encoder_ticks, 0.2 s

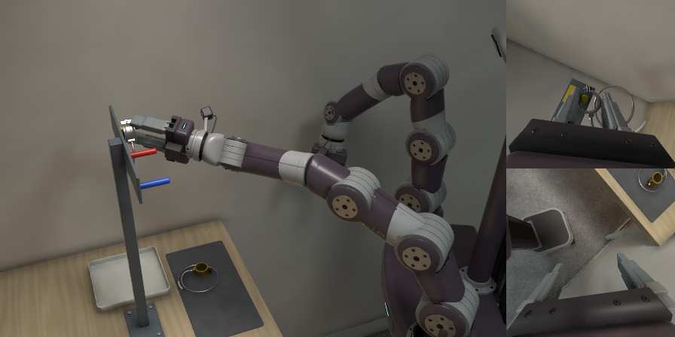R joints 35 0 3 132 24 47 46, 309 -284 181, 16 25 -96, 98 -15 13, 94. L joints -25 27 29 40 50 -22 52, 729 -52 489, 98 -14 14, 11 -23 -97, 40. Torso joints 628. Base. Camera 380 1029 1154, 7 -82 -57, -100 -9 0
2449,2051,2086,3554,2317,2583,2567,94,1765,2350,2383,2503,2613,1797,2642,40,628,0,0,2048

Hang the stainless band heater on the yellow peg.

2449,2051,2086,3554,2317,2583,2567,94,1764,2348,2384,2506,2614,1796,2640,67,628,0,0,2048
